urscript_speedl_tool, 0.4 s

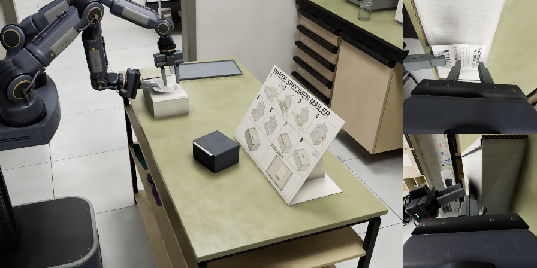R -194 829 1683, 92 28 28, -27 96 -9, 0. L -126 815 1698, 9 98 -17, 96 -4 29, 41. Base. Camera 1740, 0 53 85, 100 0 0

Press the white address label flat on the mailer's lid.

speedl(in_tool([0.000, -0.001, 0.002, -0.29, 0.00, 0.01]), a=5) # right
rq_move(227) # right
speedl(in_tool([0.007, -0.003, 0.042, -0.05, -0.01, 0.00]), a=5) # left
rq_move(160) # left
set_base([0.000, 0.000, 0.000])
